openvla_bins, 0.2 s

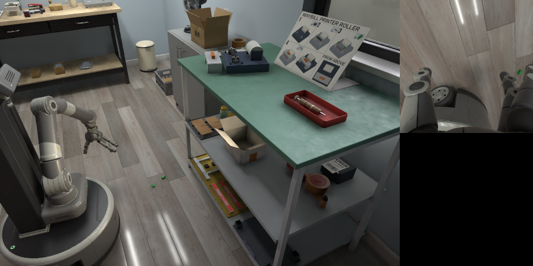R -721 125 1976, 3 82 57, 100 -6 4, 152, tips 0 -93 176, 30 124 157, 0 90 178, -30 123 158. Base. Camera 1478, -3 -82 -57

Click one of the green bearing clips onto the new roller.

137 134 129 128 135 133 249 128 135 128 128 128 128 128 121 128 128 128 128 128 128 128
